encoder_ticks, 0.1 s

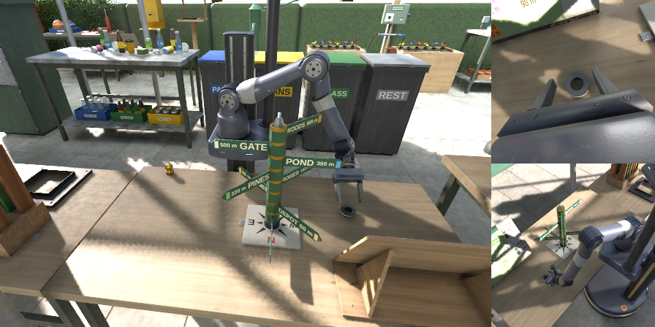R joints -77 70 78 -80 47 -43, 339 496 65, 76 9 -64, 11 -99 -1, 72. Torso joints 439. Base. Camera 1167 200 729, -84 -11 -54, -13 99 0
1171,2841,2934,1134,2583,1560,72,439,0,0,2048

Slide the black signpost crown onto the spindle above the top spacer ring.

1179,2894,2901,1108,2575,1587,72,439,0,0,2048
